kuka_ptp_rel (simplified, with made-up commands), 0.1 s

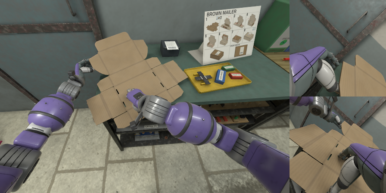R joints 57 27 -60 120 6 -70 39, 470 17 13, 27 5 -96, 83 49 26, 96, tips 15 -13 123, 21 104 125, 4 106 125, -13 107 122. L joints 57 29 -27 67 4 -3 116, 727 228 80, 69 -71 -15, -72 -69 -5, 55, tips 15 -12 124, 21 -82 125, 4 -82 125, -12 -83 122. Torso joints 433. Base. Head -5 51. Camera 160 -7 460, 63 -5 -78, -8 -100 0

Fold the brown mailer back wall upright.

R: PTP_REL {A1 1.72, A2 -1.02, A3 0.73, A4 -1.74, A5 4.53, A6 -2.47, A7 -1.12}
L: PTP_REL {A1 2.53, A2 3.64, A3 -5.87, A4 1.25, A5 3.24, A6 1.91, A7 3.03}
L: GRIP(55.6)
